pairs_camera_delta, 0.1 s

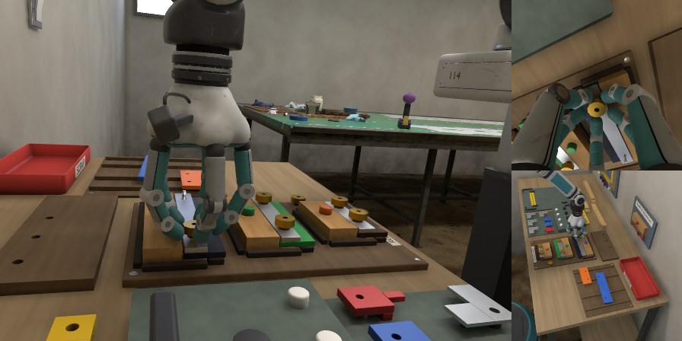R -67 57 417, -8 97 23, -46 -25 85, 30, tips 0 -22 146, 22 -7 147, 14 19 147, -14 19 146, -22 -7 146. Base. Camera 195, 8 -97 -23

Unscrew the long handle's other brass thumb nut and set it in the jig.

position x=+0 y=+0 z=+0 rotation rx=-0.4 ry=+5.6 rz=+1.6 grip=-11 thumb thumb_x=+0 thumb_y=+3 thumb_z=-1 index index_x=-5 index_y=+1 index_z=-2 middle middle_x=-3 middle_y=-4 middle_z=-2 ring ring_x=+3 ring_y=-4 ring_z=-2 little little_x=+4 little_y=+1 little_z=-2 | base forward=+0 left=+0 turn_left=+0.0
